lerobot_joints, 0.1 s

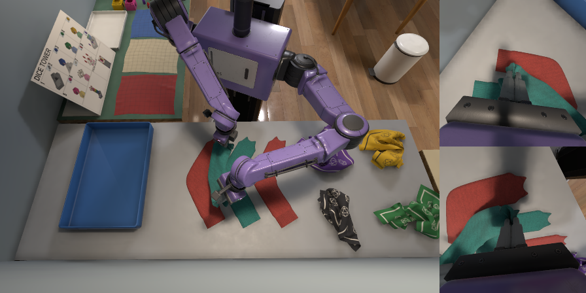R joints 148 -13 49 103 -7 -57 -5, 367 74 904, 0 0 -100, -99 12 0, 5. L joints 102 48 77 100 71 70 -5, 585 150 910, 34 -26 -90, -62 -78 0, 5. Torso joints 675. Base. Camera 746 230 1757, -38 -18 -91, -40 91 -1
{"right_j1.pos": 147.6, "right_j2.pos": -12.9, "right_j3.pos": 48.7, "right_j4.pos": 102.8, "right_j5.pos": -7.1, "right_j6.pos": -56.5, "right_j7.pos": -5.0, "right_grip.pos": 5, "left_j1.pos": 101.7, "left_j2.pos": 48.4, "left_j3.pos": 77.0, "left_j4.pos": 100.3, "left_j5.pos": 71.2, "left_j6.pos": 70.4, "left_j7.pos": -5.4, "left_grip.pos": 6, "t1.pos": 675.4, "forward.pos": 0.0, "left.pos": 0.0, "turn_left.pos": 0.0}

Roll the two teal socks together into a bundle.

{"right_j1.pos": 144.6, "right_j2.pos": -14.5, "right_j3.pos": 52.8, "right_j4.pos": 100.1, "right_j5.pos": -10.6, "right_j6.pos": -58.1, "right_j7.pos": 1.4, "right_grip.pos": 3, "left_j1.pos": 102.2, "left_j2.pos": 54.0, "left_j3.pos": 76.2, "left_j4.pos": 104.0, "left_j5.pos": 71.3, "left_j6.pos": 70.7, "left_j7.pos": -7.7, "left_grip.pos": 3, "t1.pos": 675.8, "forward.pos": 0.0, "left.pos": 0.0, "turn_left.pos": 0.0}
